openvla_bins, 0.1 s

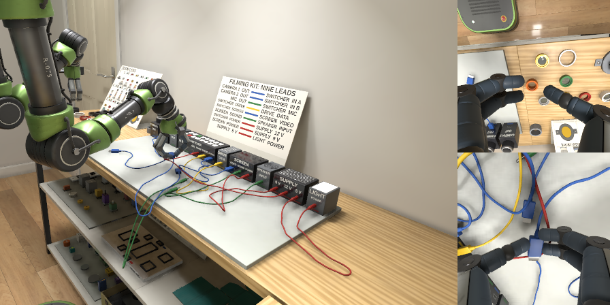R -191 17 1105, -8 94 32, -83 12 -54, 11, tips 0 -13 128, 12 14 130, -12 17 131. L -614 -207 1290, -8 94 33, -56 -31 77, 24, tips 0 21 129, 12 -20 131, -12 -20 131. Base. Camera 447, 7 -94 -33

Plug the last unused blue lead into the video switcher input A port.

128 127 130 127 135 130 0 128 128 128 128 128 128 128 128 128 128 128 128 128 128 128 49 128 128 128 128 128 128 128 128 128 128 128 128
